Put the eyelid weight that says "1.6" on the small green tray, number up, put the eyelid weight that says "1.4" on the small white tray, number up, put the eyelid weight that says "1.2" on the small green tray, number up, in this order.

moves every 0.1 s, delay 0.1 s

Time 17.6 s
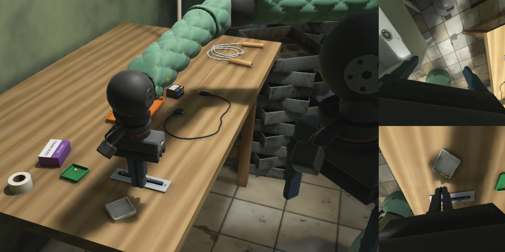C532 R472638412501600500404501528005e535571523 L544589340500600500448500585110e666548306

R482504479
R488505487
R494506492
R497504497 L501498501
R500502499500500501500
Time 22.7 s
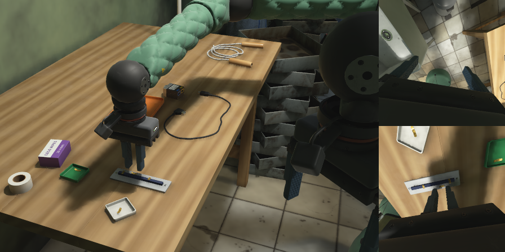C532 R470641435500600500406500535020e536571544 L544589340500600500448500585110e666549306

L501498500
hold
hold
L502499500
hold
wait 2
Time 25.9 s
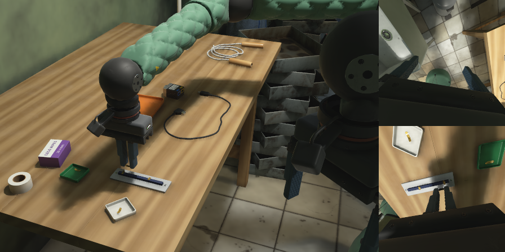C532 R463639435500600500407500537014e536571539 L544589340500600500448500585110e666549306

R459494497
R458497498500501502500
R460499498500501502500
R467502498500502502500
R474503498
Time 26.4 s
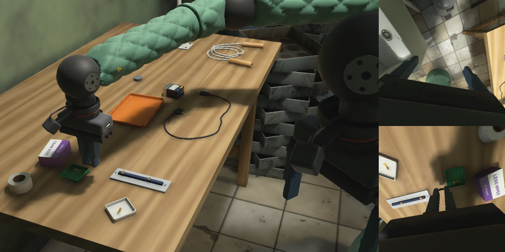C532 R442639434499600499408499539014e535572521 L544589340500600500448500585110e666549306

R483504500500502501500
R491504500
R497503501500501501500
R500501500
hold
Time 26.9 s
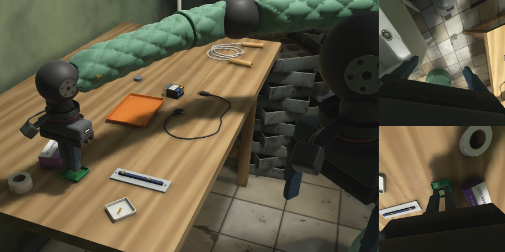C532 R434642434498600499409499541014e536573514 L544589340500600500448500585110e666549306

hold
hold
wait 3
R502498502
hold
hold
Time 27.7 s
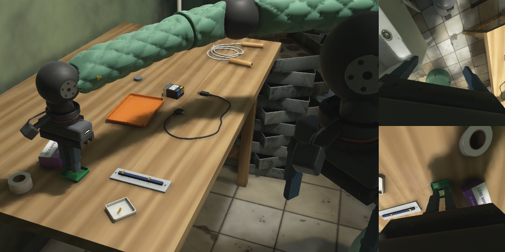C532 R434642434498600499409498541014e536573514 L544589340500600500448500585110e666549306

hold
R502501499
R502505500
R502507500
R501506501
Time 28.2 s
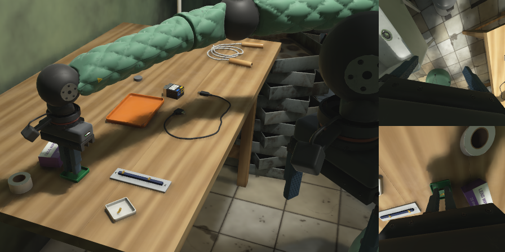C532 R434644434498600499409498541014e536575513 L544589340500600500448500585110e666549306

R502503500
R502501500500500500504
hold
hold
R502498501
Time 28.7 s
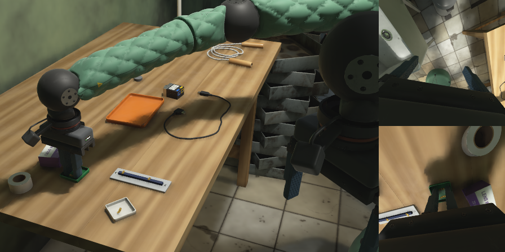C532 R434646434498600499409499541018e536575513 L544589340500600500448500585110e666549306

hold
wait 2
R502490500
R502482500500500500523
R502472500
R502467500
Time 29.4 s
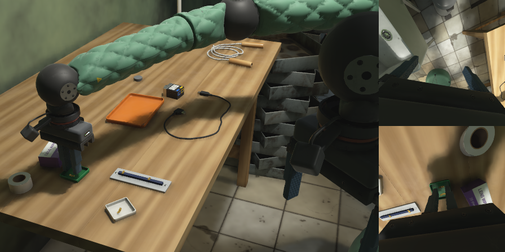C532 R434640434498600499409499541018e536573514 L544589340500600500448500585110e666549306

R502462500
R502462500
R502465500
R502472500
R502481500
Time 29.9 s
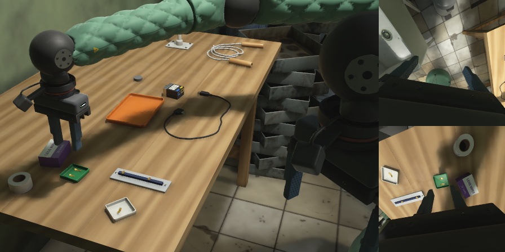C532 R434623434498600499409499541041e535565515 L544589340500600500448500585110e666549306

R502490500
R502494500
hold
hold
hold
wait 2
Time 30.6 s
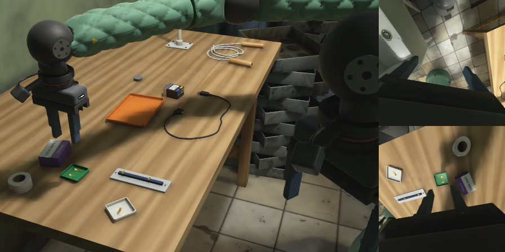C532 R434621434498600499409499541041e535563515 L544589340500600500448500585110e666549306

R502498499
hold
hold
hold
hold
hold
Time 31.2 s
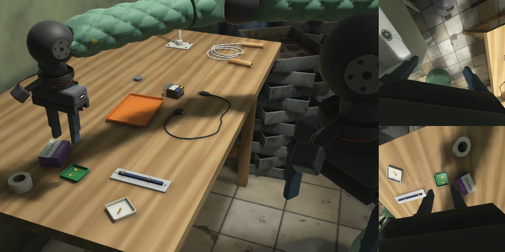C532 R434621434498600499409499541041e535563515 L544589340500600500448500585110e666549306

hold
hold
hold
hold
hold
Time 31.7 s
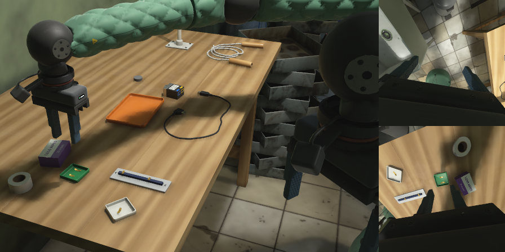C532 R434621434498600499409499541041e535563515 L544589340500600500448500585110e666549306

done
